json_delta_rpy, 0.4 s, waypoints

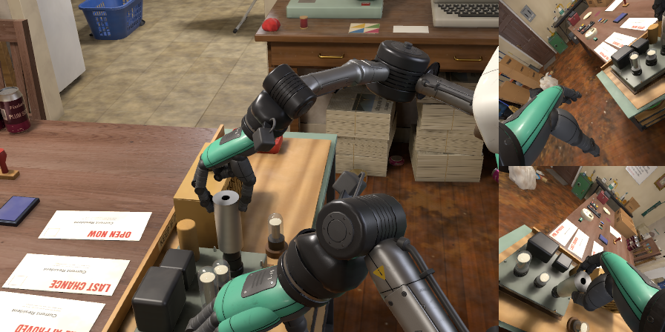R 623 -28 199, 1 0 -100, 100 2 1, 35, tips 15 22 124, 25 72 125, 6 72 125, -10 41 57, -22 41 52. L 491 311 247, 0 0 -100, -100 0 0, 96, tips 15 12 123, 21 -106 124, 4 -106 125, -13 -107 122, -28 -104 102. Base. Camera 364 740 749, 23 -83 -51, -97 -23 -6

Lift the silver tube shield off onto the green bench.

{"right": {"position": {"x": -10.2, "y": -51.4, "z": 48.3}, "rotation": {"roll": -0.1, "pitch": 0.0, "yaw": 0.0}, "grip": 0.21, "thumb": {"thumb_x": 3.3, "thumb_y": 31.7, "thumb_z": -11.1}, "index": {"index_x": -2.3, "index_y": -17.4, "index_z": -4.3}, "middle": {"middle_x": -0.5, "middle_y": -16.5, "middle_z": -6.1}, "ring": {"ring_x": 0.0, "ring_y": 1.0, "ring_z": -1.0}, "little": {"little_x": 0.3, "little_y": 0.2, "little_z": -0.3}}, "left": {"position": {"x": 0.1, "y": 0.1, "z": -0.4}}, "base": {"forward": -0.1, "left": 0.0, "turn_left": 0.0}}
